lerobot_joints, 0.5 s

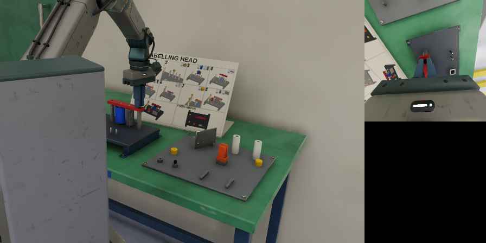R joints 63 37 11 85 -8 59 -61, 389 -474 131, 0 0 -100, -20 98 0, 8. Torso joints 533. Base. Camera -563 118 497, 72 -60 -36, -62 -78 5
{"j1.pos": 62.5, "j2.pos": 37.5, "j3.pos": 11.0, "j4.pos": 84.5, "j5.pos": -8.0, "j6.pos": 58.6, "j7.pos": -61.3, "grip.pos": 7, "t1.pos": 532.7, "forward.pos": 0.0, "left.pos": 0.0, "turn_left.pos": 0.0}

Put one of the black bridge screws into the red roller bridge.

{"j1.pos": 52.5, "j2.pos": 37.3, "j3.pos": -4.1, "j4.pos": 84.4, "j5.pos": 2.7, "j6.pos": 58.5, "j7.pos": 0.5, "grip.pos": 0, "t1.pos": 531.9, "forward.pos": 0.1, "left.pos": 0.0, "turn_left.pos": 0.0}
